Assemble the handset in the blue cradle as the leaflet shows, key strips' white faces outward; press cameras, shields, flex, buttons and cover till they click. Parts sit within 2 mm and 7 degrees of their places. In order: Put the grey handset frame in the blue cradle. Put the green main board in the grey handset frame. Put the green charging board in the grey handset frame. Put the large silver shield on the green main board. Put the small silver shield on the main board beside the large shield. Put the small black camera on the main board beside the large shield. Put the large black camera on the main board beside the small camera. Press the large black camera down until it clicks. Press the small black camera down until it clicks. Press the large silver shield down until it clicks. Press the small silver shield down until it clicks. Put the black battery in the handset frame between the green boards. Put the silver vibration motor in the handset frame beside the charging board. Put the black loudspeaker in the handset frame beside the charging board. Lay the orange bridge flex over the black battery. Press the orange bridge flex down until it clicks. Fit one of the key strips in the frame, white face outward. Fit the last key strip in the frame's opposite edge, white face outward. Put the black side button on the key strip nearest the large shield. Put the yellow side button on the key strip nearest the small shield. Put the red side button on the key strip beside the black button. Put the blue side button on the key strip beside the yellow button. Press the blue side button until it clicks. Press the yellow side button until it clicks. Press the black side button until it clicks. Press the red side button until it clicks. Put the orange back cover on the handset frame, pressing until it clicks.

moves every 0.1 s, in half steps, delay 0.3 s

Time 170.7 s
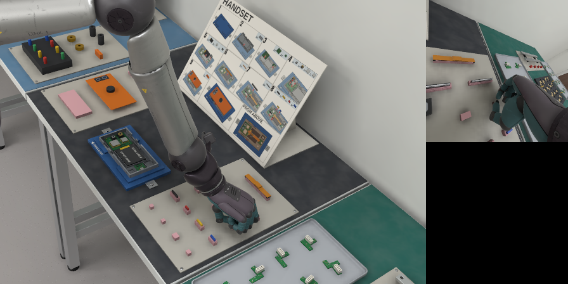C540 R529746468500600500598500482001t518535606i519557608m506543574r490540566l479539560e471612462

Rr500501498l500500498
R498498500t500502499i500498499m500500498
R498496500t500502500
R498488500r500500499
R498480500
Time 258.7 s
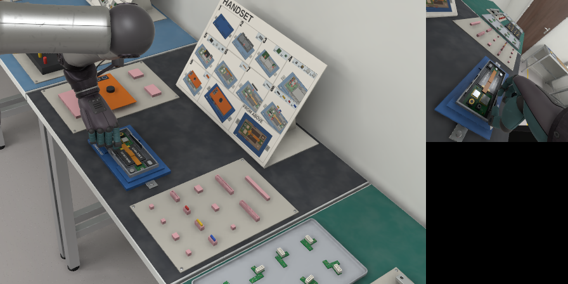C540 R450741527501600500559500419014t517526606i517567608m506544574r490540566l479539560e469638488

hold
hold
hold
R513494484t500499500i500501500e506496477
R531488466
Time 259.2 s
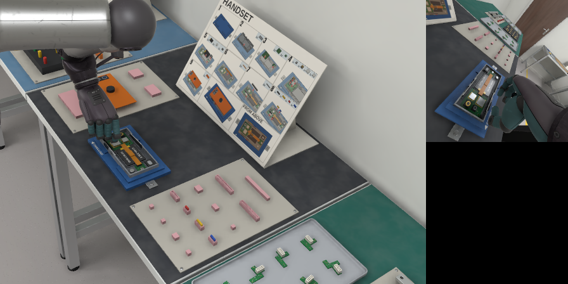C540 R450735527501600500559500419014t517526606i517567608m506544574r490540566l479539560e470634487

R555482442
R572480423500502500500
R587482412e512452401
R592486406e507454395
R593492403e501458398
R593496403500502500500e496462403
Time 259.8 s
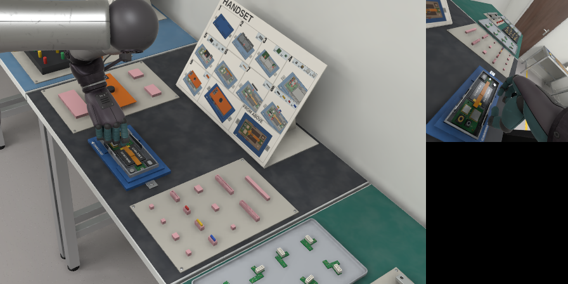C540 R457733520501600500559500419015t517525606i517568608m506544574r490540566l479539560e472630478

R593500403e491470410
R593504403
R593506403
R593508403
R594514405500502500500e485490434
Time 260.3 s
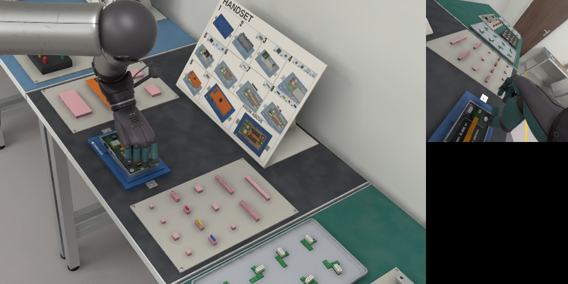C540 R478732499500600500558500418016t517525606i517568608m506544574r490540566l479539560e471621455

R592518406e486500440
R588524410e486508443
R581528415
R567526430
R552520447
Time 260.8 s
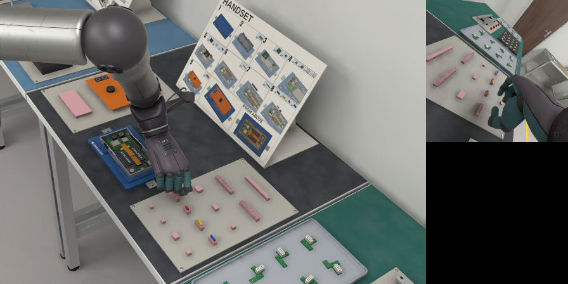C540 R497735480500600500557500418016t517525606i517568608m506544574r490540566l479539560e469618441

R531512466
hold
hold
hold
hold
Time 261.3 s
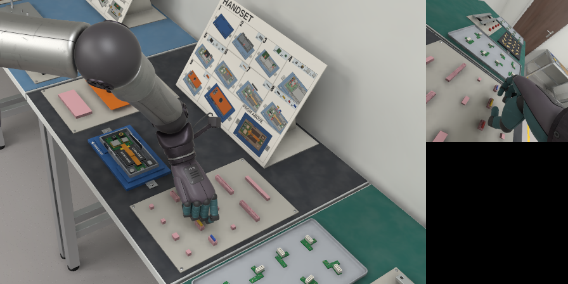C540 R509739468500600500557500418016t517525606i517568608m506544574r490540566l479539560e467621437

hold
hold
R496498501
R496498503
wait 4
R498514498
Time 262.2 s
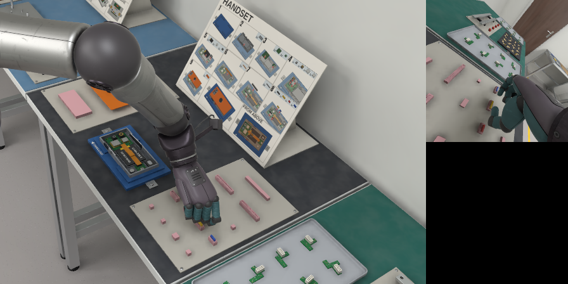C540 R510740468500600500557500418016t517525606i517568608m506544574r490540566l479539560e467621437

R498528498
R496536499
R498532500
R496522501
hold
hold
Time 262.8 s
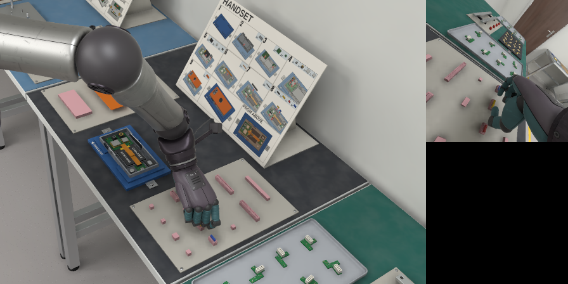C540 R510743467500600500557500418016t517525606i517568608m506544574r490540566l479539560e468623438

hold
Rt500505500i500495500
hold
Ri501495500
Ri501494500
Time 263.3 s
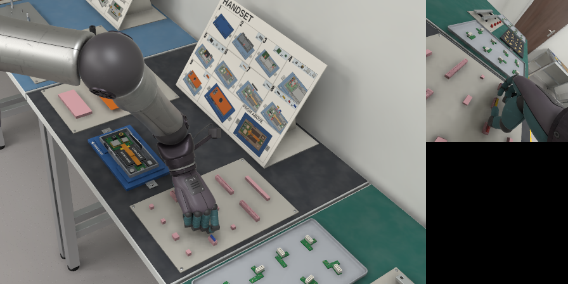C540 R509746468500600500557500418014t517526606i517567608m506544574r490540566l479539560e468625439

Rt501501500
Rt500501500
Rt500499499i500500499r500500499l500500499
Rm500500499
R498498500r500500498l500500498
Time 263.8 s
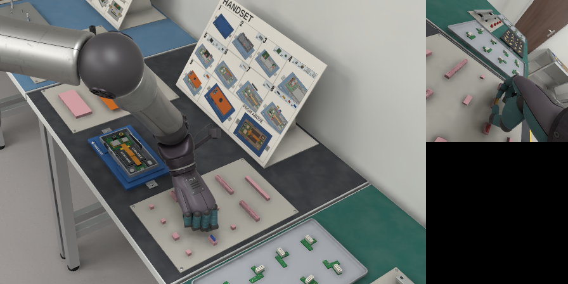C540 R509746468500600500557500418007t517530607i518560609m506544574r490540566l479539560e468625439

R498490500t500502500i500497499m500500498
R498480500t500502500
R498466500i500498500e494478487
R500460498
R500468498
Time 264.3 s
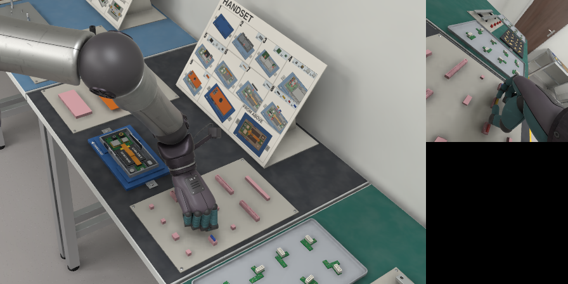C540 R509745468500600500557500418008t517530607i518561608m506544572r490540564l479539558e468624439

R498482500
R498492500
hold
hold
R485494521500502498500
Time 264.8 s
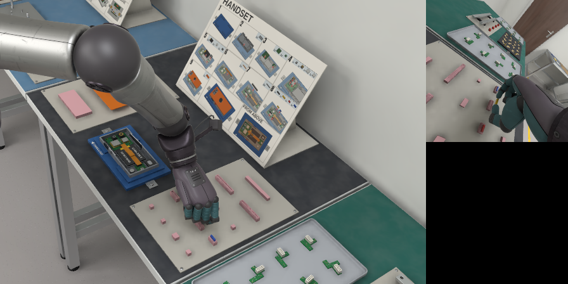C540 R509740468500600500557500418007t517530607i518561609m506544572r490540564l479539558e467621437

R469490546
R450484579497500496500
R436482602495500497500e519506568
R426484616493500497500e521514580
R421488623493500497500e520522594
R420492625493500495500e518528605
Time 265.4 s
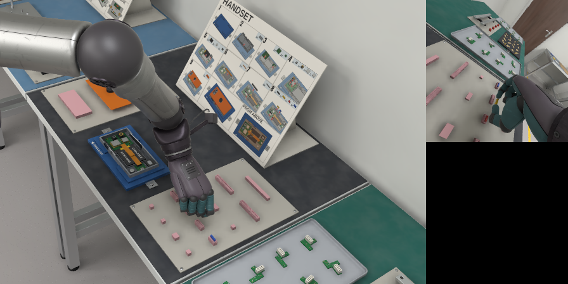C540 R505738475501600499557499418007t517530607i518561609m506544572r490540564l479539558e469620443

R422494625493500495500e513530611
R422496625493500495500e507536614
R422500625e501540613
R420504625495500497500e493544617
R421506623495500497500e484544624
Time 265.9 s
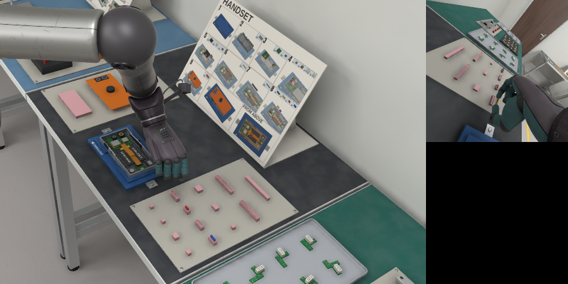C540 R490736500504600495556493418007t517530607i518561609m506544572r490540564l479539558e472626464

R421510621493500497500e476546626
R426514616493500497500e469550619
R437514598495500497500
R451512573
R471508543
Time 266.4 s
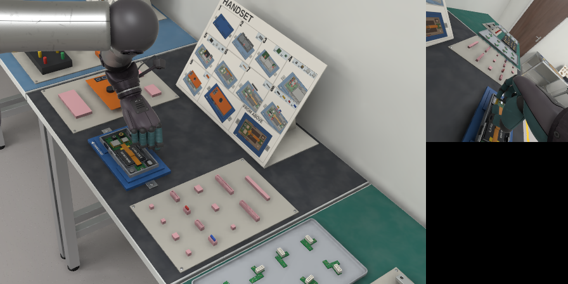C540 R474737525507599491556489418007t517530607i518561609m506544572r490540564l479539558e469635488

hold
hold
hold
hold
hold
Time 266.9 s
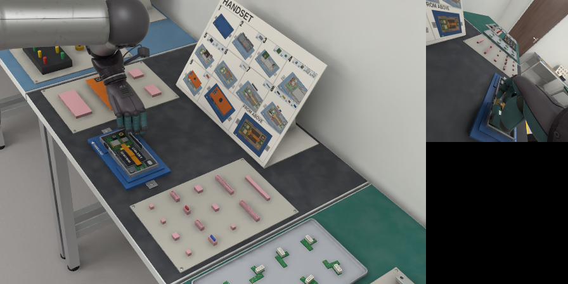C540 R466739537508599489556486418007t517530607i518561609m506544572r490540564l479539558e466639498

hold
R501498496
hold
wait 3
R499506496500500498500
R499512496498498498500
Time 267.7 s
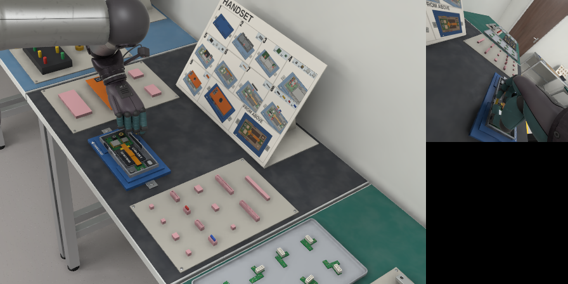C540 R467739537508599489556487418007t517530607i518561609m506544572r490540564l479539558e466639497

R500516498
R500514498
R498510498
R498506498
R498504500
R498502502502500502500
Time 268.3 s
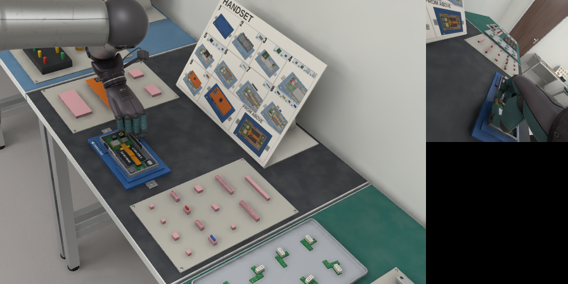C540 R467742537508599488557485419007t517530607i518561609m506544572r490540564l479539558e465640499

R498502500509500505500
R499504496516500510500
R501506494518500513500
R501506492518500513500
R501504494
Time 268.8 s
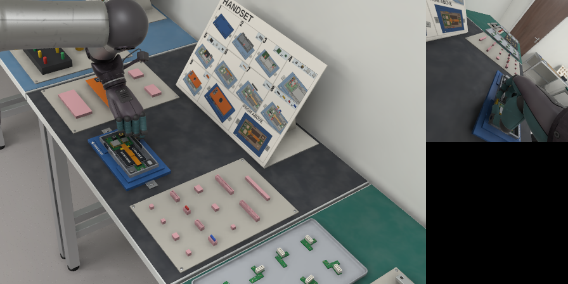C540 R466743537507599490557488419007t517530607i518561609m506544572r490540564l479539558e465641498

hold
Rt500501500i500499500
Rt500499500i500501500
Rt500497500i500504500
Rt500496500
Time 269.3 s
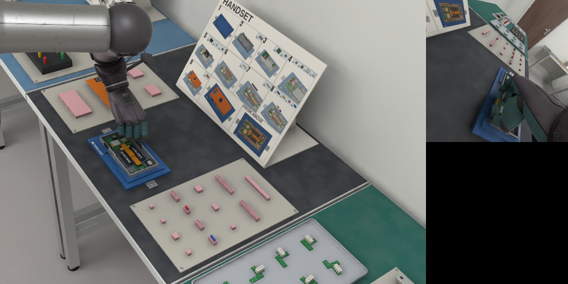C540 R466744537501600499557499418007t517530607i518560609m506544572r490540564l479539558e468640492

hold
hold
R498494500
R500488498
R500474498t499501500i499502500
R500462498t500503500m500500501r500500501l500500501
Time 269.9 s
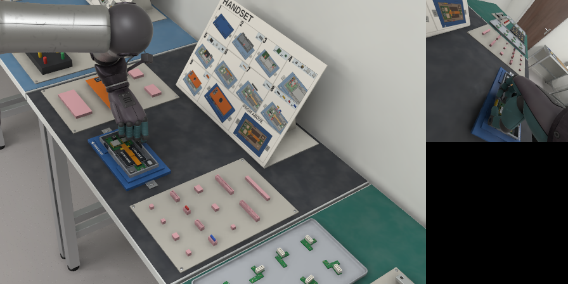C540 R466744537501600499557499418013t517526607i518564608m506544572r490540564l479539558e468640491

R498456498i500501499m500500502r500500502
R500458498m500500502l500500502
R500470498
R500482498m500500501
hold
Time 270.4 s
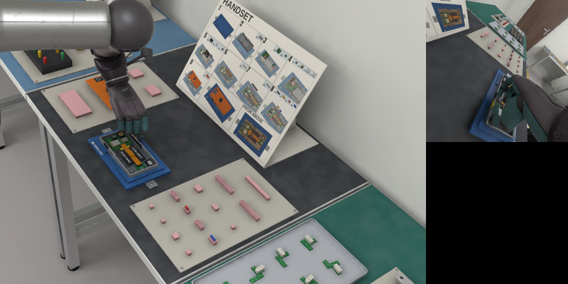C540 R466738537501600499557499418012t517528607i517566608m506543573r490540565l478539559e469635490

hold
hold
R510492478t500500499e508500472
R525486453t500501499i500499500m500500499r500500499l501500499e514484449
R546480421t500500499i499500500m499500500r500501500l501500500e519470420
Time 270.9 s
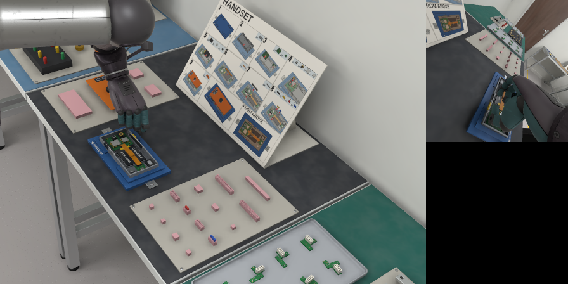C540 R466735537501600499557499418011t517529607i518566608m506543574r490540566l478539560e469634490

R560478397t500501500i500499500m500500499r500500499l500500499e518458402
R570482383t500500501m500500501r500500501l500500501e514456392
R573490376e508462389
R574500372
R574506372
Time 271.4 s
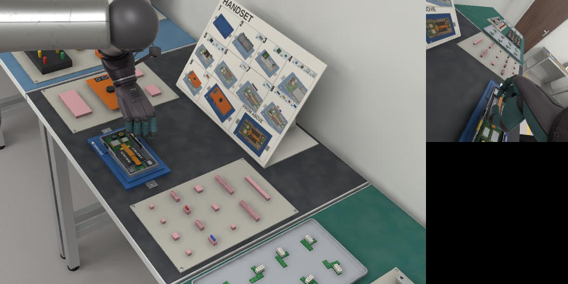C540 R475732522501600500557499418010t517530606i518565608m506543574r490540565l479539559e472628475

R574510372502500500500t500500499
R574516374e488482405
R571524379e487494409
R568530385500502500500e485502423
R555532404e488508443
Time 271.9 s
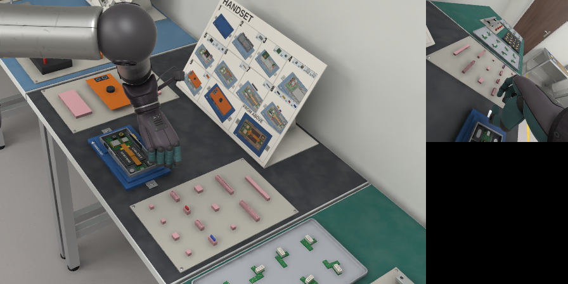C540 R491733497500600500557500418010t517529606i518565608m506543574r490540566l479539560e471622454

R540528426e491508461
R523516456e494504475
hold
R503502491
hold
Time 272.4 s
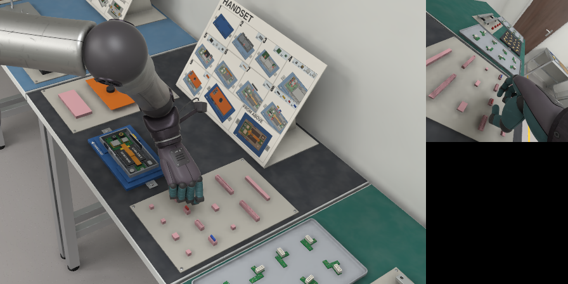C540 R502739479500600500557500418010t517529606i518565608m506543574r490540566l479539560e469623442

hold
hold
hold
R498500500
R496500503
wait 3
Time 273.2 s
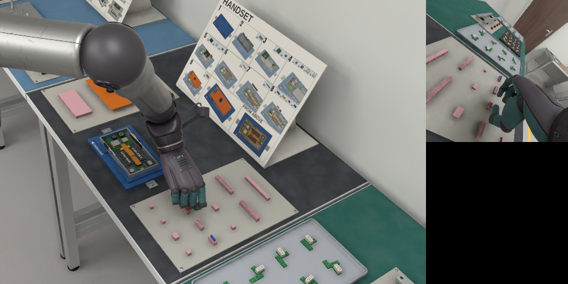C540 R502740478500600500557500418010t517529606i518565608m506543574r490540566l479539560e469623441

hold
R498514500
R498528500
R498536500
R498532500500498500500
hold
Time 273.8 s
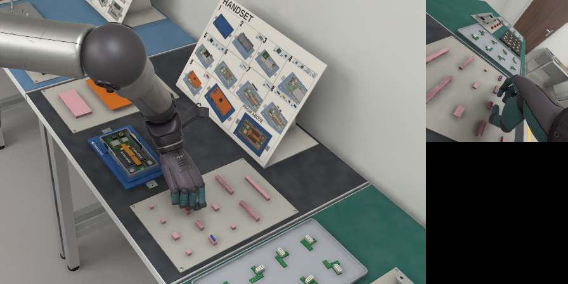C540 R502742478500600500557500417010t517529606i518565608m506543574r490540566l479539560e469625442

hold
hold
R498500500
Rt500505500i500495500
hold
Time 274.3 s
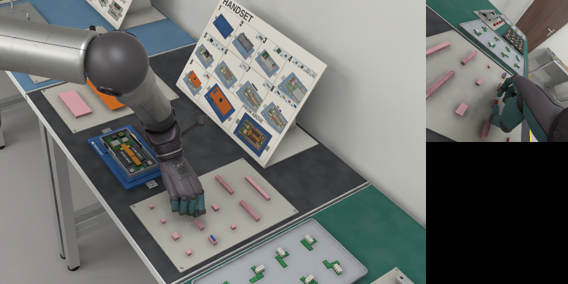C540 R502746478500600500557500418010t517529606i518565608m506543574r490540566l479539560e470628443

Ri500495500
Ri500495500
Ri501495500
Rt500496500i501495500
Rt500497500i500499500
Rt501500500i500500499m500500499r500500499l500500499
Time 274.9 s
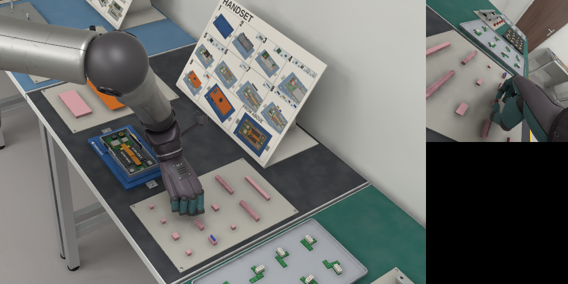C540 R502746478500600500557500418002t517534606i518558608m506543574r490540566l479539560e470628443

Rt500502500i500500499m500500498r500500498l500500498
hold
R498494498i500499500
R498486498m500500499
R498474498r500501499
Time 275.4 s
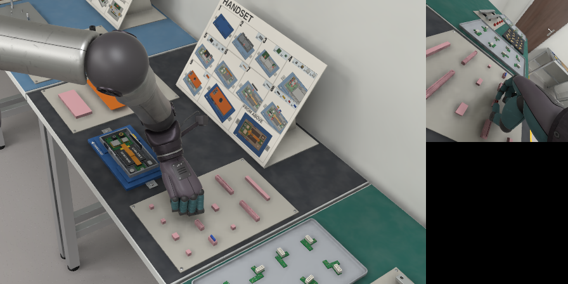C540 R502746478500600500557500418002t518533606i519556608m506543573r490540565l479539558e470628443

R498462500t500501500
R500462500
hold
Rt500501499
R498496500
